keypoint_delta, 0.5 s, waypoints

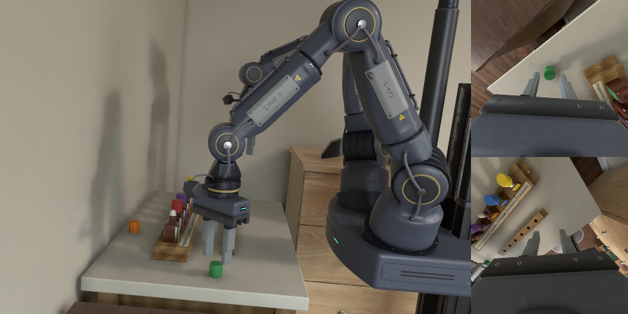R 44 197 1251, 0 100 -1, 63 1 78, 40. L -8 335 806, 0 100 0, -75 0 67, 40. Base. Camera 383, 1 17 99, 100 -8 0

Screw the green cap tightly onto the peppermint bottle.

R559500601535501489469499515 L501500499500500501500500501 B500500500
